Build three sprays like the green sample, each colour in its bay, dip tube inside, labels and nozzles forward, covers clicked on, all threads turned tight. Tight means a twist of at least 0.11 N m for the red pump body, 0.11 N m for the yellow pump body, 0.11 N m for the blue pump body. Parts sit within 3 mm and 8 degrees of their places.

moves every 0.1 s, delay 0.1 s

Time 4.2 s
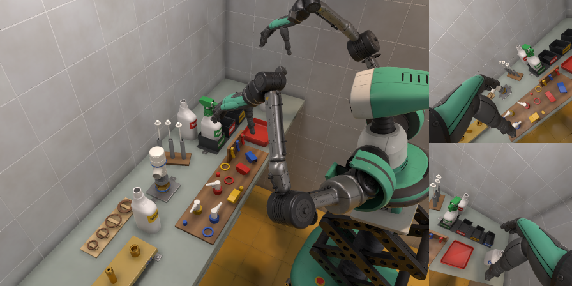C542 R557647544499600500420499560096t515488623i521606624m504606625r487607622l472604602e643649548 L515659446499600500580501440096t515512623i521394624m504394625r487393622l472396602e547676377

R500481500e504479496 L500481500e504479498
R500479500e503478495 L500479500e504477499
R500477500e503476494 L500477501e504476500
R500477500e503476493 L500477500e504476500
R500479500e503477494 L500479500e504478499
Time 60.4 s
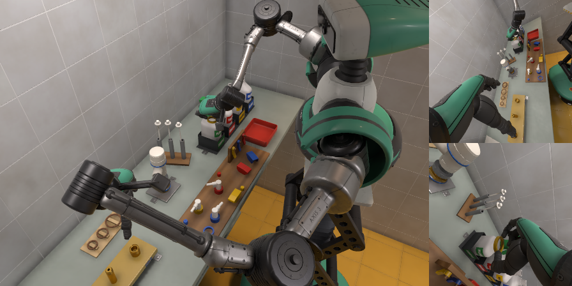C542 R496696499516588545405500533020t517522607i517570608m506544566r490542559l478541554e546616535 L453644354500600501510501400096t515512623i521394624m504394625r487393622l472396602e525633317

R507475547500489500500m500501498r500501498l500501498
R510480548500488500500m500500498r500501498e568516536
R512485549500488500500e572529530
R514490552501489500500e575532522
R515494552502489501500
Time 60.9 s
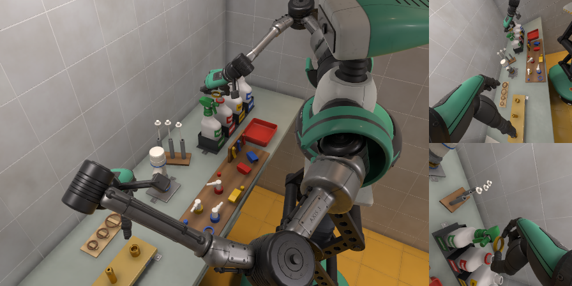C542 R500685524506588547401500512020t517522607i517570608m506545563r490543557l478542551e579618554 L453644354500600501510501400096t515512623i521394624m504394625r487393622l472396602e525633317

R516499552502489501500
R517504551502488500500
R517508549502489500500
R514509538502491500500
R511509527502494500500
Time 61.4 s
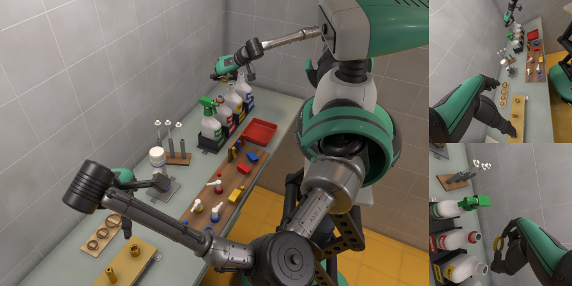C542 R508686551495586550400499492020t517522607i517570608m506545563r490543556l478542551e613634554 L453643354500600501510501400096t515512623i521394624m504394625r487393622l472396602e525633317

R508509521501495500500e518500495
R508509521501495500500t499502499i501496499e514492496
R508510520501495500500t499501499i500497499m500500502r500499501l501499501e510483497 Le499500500
R508511518501496500500m500500503r500499502l501499502e505477499 Le500501500
R508514515501496500500m500499503r500499503e501477499 Le500500500
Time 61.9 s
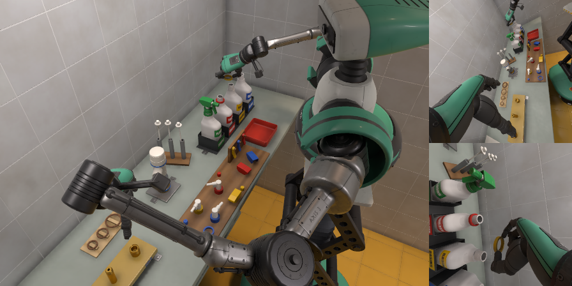C542 R512690561490585551402499483020t517522607i517570608m506545563r490543557l478542552e623632551 L453643354500600500510500400096t515512623i521394624m504394625r487393622l472396602e525633317

R507514514502495500500m500499503l500499502e500479499
R507515515502495500500e497480500
R506520512501495500500
R505522510501495500500
R504517505501496500500
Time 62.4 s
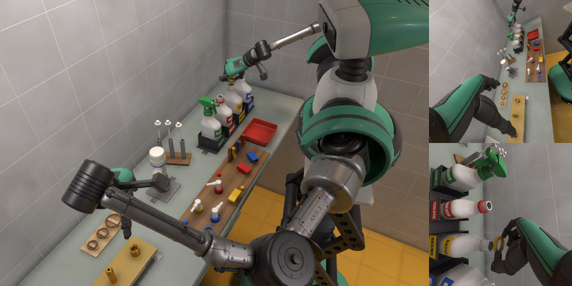C542 R516699569485584552404500473020t517522607i517570608m506543568r490542560l478540554e623622551 L453643354500600500510500400096t515512623i521394624m504394625r487393622l472396602e525633317

hold
hold
hold
R500500500
R500500500500500499500
R499499501500500497500
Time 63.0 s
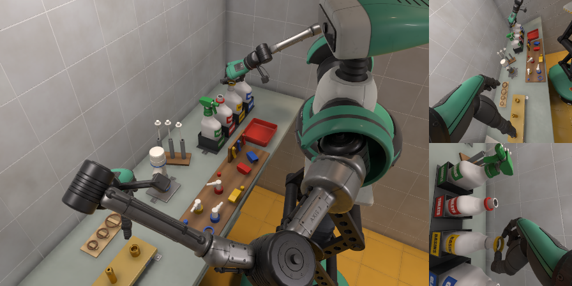C542 R516702570484584552404500471020t517522607i517570608m506543568r490542560l478540554e622623551 L453644354500600500510500400096t515512623i521394624m504394625r487393622l472396602e525633317

R498499502499500495500
R497499501499500494500
R497502500500500495500e484484502
R498506499
R500510499
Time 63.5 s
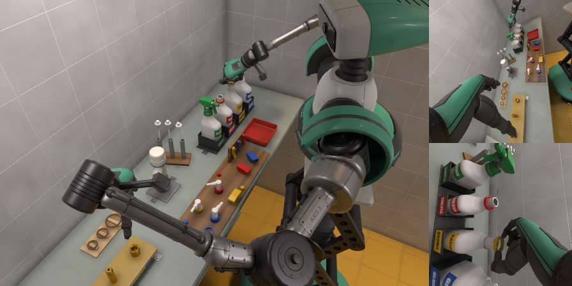C542 R516702570490585551405506471020t517522607i517570608m506543568r490542560l478540554e616616553 L453643354500600500510500400096t515512623i521394624m504394625r487393622l472396602e525633317

R500509500
R501512500
R501514500
R500511500
hold
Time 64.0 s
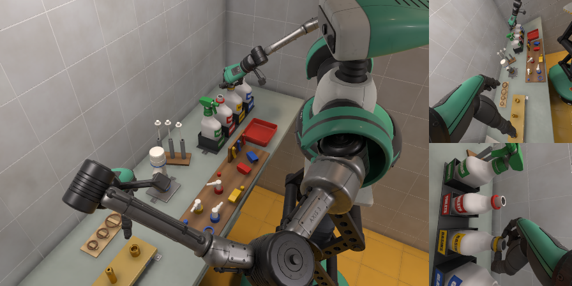C542 R516709570491585552405507471020t517522607i517570608m506543568r490542560l478540554e614619554 L453643354500600500510500400096t515512623i521394624m504394625r487393622l472396602e525634317

hold
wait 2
Rr500499501
Ri500499500
Rt500499500i500501500r500501500
Rr500501499
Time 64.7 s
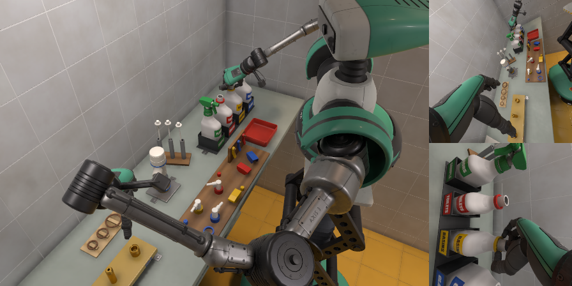C542 R516710570491585552405507471020t517522607i517570608m506543568r490541560l478540554e614620554 L453643354500600500510500400096t515512623i521394624m504394625r487393622l472396602e525634317

Rt500498500i500502500
Rt500497500i500503500
Rt499495501i499506500m500500503r500500502l500500502
Rm500500505l501499503
Rt499498500m500500505
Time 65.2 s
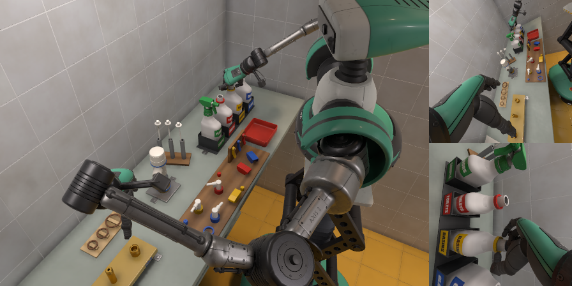C542 R516710570491585552405508471026t517518607i517574608m506543568r490542560l478540555e614620554 L453643354500600500510500400096t515512623i521394624m504394625r487393622l472396602e525634317

Rm500500503r500500502l501499503
Rm500500503l500500502
R501493496m500501503r500500502
R502482490l500500501
R499473482t500499500i500501499r500499501
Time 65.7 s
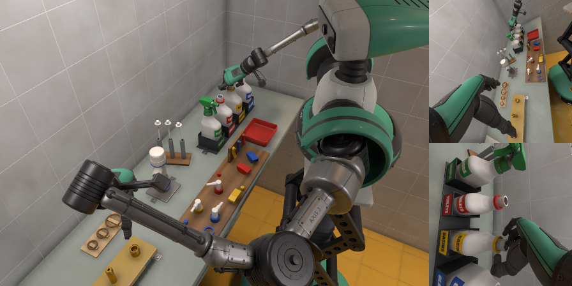C542 R516709569491585552405507471029t516516607i516577608m506543574r490542563l479539559e614619554 L453643354500600500510500400096t515512623i521394624m504394625r487393622l472396602e525634317

R494470474m500500499r500499501
R487470467i500501500
R480473461r500499501
R476477457
R475480455
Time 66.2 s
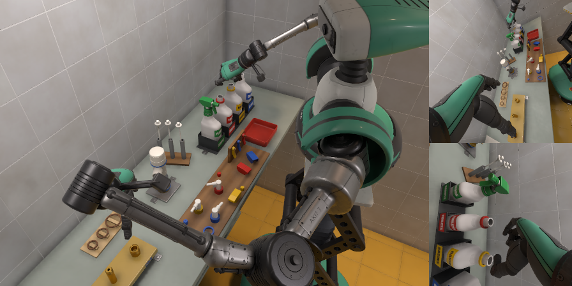C542 R511694555491585552405507471031t516516607i516579608m506544574r490541565l479539559e614617553 L453643354500600500510500400096t515512623i521394624m504394625r487393622l472396602e525634317

R476483453r500500501
R477486451
R478489450
R480492449e453549492
R481496449499501500500
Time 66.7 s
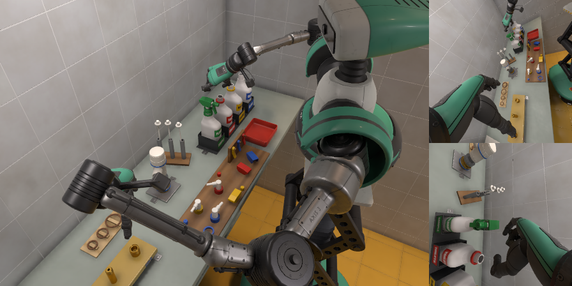C542 R498686530491585551405507471031t516516607i516579608m506544574r490540566l479539559e598641556 L453643354500600500510500400096t515512623i521394624m504394625r487393622l472396602e525634317

R482498449496502501500e452532484
R484502448494502501500e454518484
R485503447494503500500e454509484
R487506448493503500500e457506481
R489509448493503501500e461508478
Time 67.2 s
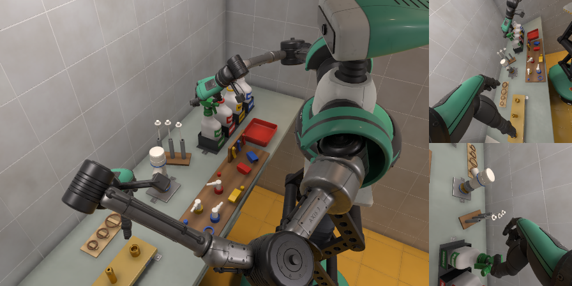C542 R489685502492589546404505474031t516516607i516579608m506544574r490540566l479539559e573656548 L453643354500600500510500400096t515512623i521394624m504394625r487393622l472396602e525634317

R491512448493503501500e464507478
R492514448493503500500e466509474
R494516449493503500500e469507474
R495518450493503501500e473506473
R497521451493503501500e477509472
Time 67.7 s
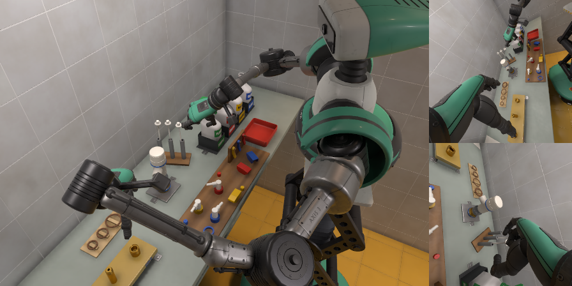C542 R484692474494594535402502479031t516516607i516579608m506544574r490540566l479539559e553660535 L453643354500600500510500400096t515512623i521394624m504394625r487393622l472396602e525634317

R499522451493503500500e477506471
R501525452493503500500e478501473
R501526453493504500500e477494473
R503528454493504500500e477490473
R504530456493503500500e480494471
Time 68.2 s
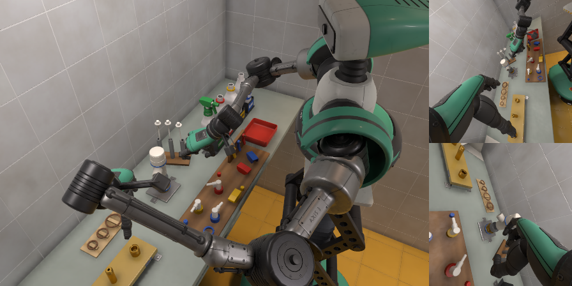C542 R483703450496597525401499485031t516516607i516579608m506544574r490540566l479539559e541661520 L453643354500600500510500400096t515512623i521394624m504394625r487393622l472396602e525633317

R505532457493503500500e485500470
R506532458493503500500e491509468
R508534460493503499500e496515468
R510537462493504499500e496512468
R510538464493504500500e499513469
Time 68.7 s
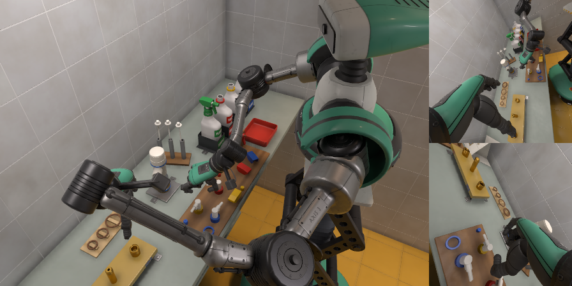C542 R486722424498599512400499492031t516516607i516579608m506544574r490540566l479539559e533663503 L453644354500600500510500400096t515512623i521394624m504394625r487393622l472396602e525634317

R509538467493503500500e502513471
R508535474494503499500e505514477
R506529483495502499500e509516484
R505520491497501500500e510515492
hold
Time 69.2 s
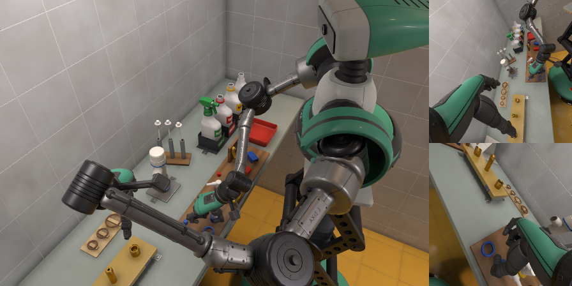C542 R490741408500600501400500498031t516516607i516579608m506544574r490540566l479539559e535670489 L453644354500600500510500400096t515512623i521394624m504394625r487393622l472396602e525634317

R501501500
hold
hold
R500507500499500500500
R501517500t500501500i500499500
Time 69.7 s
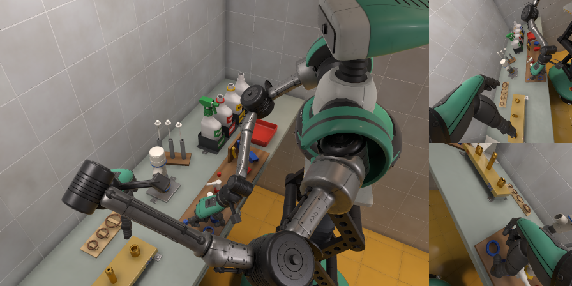C542 R491744407500600500400500498031t516516607i516579608m506544574r490540566l479539559e536672489 L453644354500600500510500400096t515512623i521394624m504394625r487393622l472396602e525633317

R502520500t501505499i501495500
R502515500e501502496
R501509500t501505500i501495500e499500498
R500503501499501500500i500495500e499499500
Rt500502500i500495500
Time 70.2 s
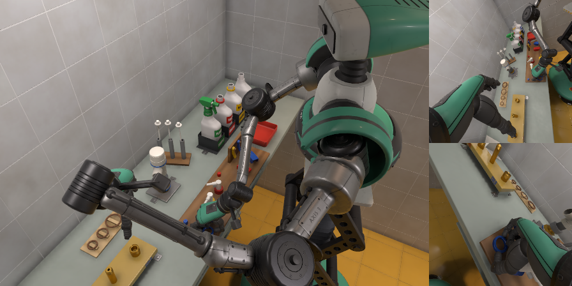C542 R491752407500600499400500498022t517521606i517573608m506544574r490540566l479539559e537674487 L453644354500600500510500400096t515512623i521394624m504394625r487393622l472396602e525634317

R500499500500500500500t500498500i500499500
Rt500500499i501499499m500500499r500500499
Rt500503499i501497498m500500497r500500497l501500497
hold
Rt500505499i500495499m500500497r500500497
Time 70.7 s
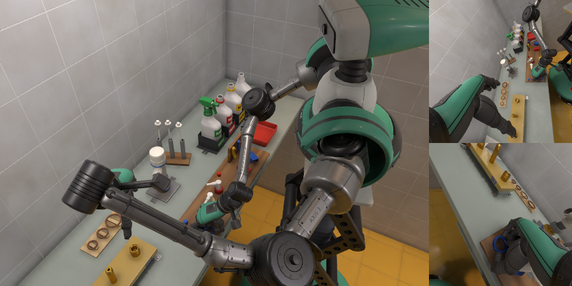C542 R491751407500600499400500499021t516521606i517571607m506544572r490540564l479539558e537673487 L453644354500600500510500400096t515512623i521394624m504394625r487393622l472396602e525634317

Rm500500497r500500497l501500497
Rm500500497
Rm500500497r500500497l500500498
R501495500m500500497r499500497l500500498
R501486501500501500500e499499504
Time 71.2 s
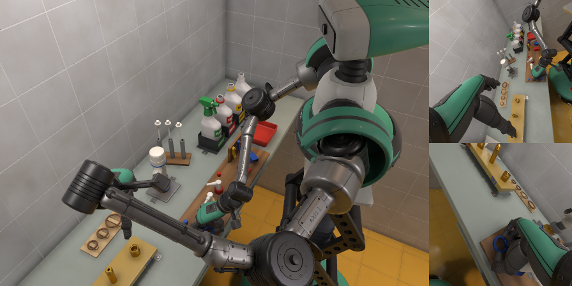C542 R491751407500600499400500499020t516522606i517571607m506544568r491540560l479539554e537673487 L453643354500600500510500400096t515512623i521394624m504394625r487393622l472396602e525634317

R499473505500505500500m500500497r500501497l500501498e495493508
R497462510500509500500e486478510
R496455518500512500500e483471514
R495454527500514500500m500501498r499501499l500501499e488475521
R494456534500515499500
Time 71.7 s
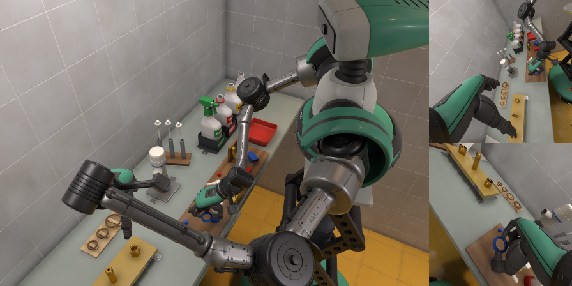C542 R490734413499600498401499513020t516522606i517571607m506544564r491541557l479540552e532666491 L453643354500600500510500400096t515512623i521394624m504394625r487393622l472396602e525634317

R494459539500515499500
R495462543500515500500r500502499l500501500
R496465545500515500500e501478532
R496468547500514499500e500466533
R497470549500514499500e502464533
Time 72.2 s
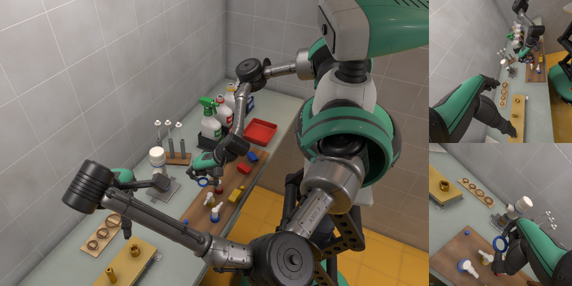C542 R488713434499600497408500538021t516522606i517571607m506545563r490543556l478541551e531656507 L453643354500600500510500400096t515512623i521394624m504394625r487393622l472396602e525634318

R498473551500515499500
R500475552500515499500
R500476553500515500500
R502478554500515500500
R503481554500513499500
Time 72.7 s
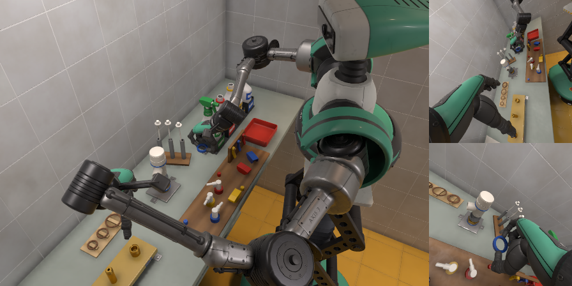C542 R487700461498600497421501561021t516522606i517571607m506545563r490543556l478542551e537643525 L453643354500600500510500400096t515512623i521394624m504394625r487393622l472396602e525634317

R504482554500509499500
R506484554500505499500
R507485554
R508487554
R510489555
